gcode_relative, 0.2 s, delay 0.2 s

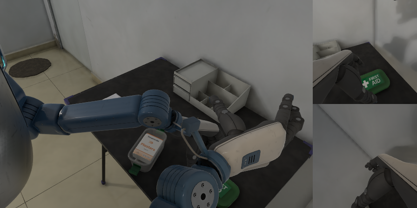R 603 -232 1083, 78 62 -9, 62 -77 12, 136, tips 21 -15 175, 30 148 177, 6 149 178, -18 150 173, -40 147 146. L 579 -180 804, -3 -44 -90, -100 4 1, 81, tips 21 3 177, 21 -136 178, 9 -62 105, -14 -57 94, -31 -55 84. Camera 153 -425 1454, 49 58 -65, 76 -64 0

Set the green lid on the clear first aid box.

T2 G91 G1 X0.1 Y-1.0 Z-1.4
